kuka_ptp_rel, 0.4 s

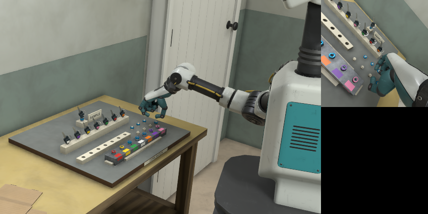R joints 19 52 82 54 -65 -6, 502 -551 65, -1 1 -100, 100 -2 -1, 11, tips 17 28 107, 18 65 108, 7 44 74, -10 40 66, -21 39 60. Torso joints 342. Base. Camera 79 1024 773, 23 -90 -38, -96 -28 9

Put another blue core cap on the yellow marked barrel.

PTP_REL {A1 3.82, A2 -0.76, A3 -9.31, A4 -0.31, A5 1.91, A6 -4.28}
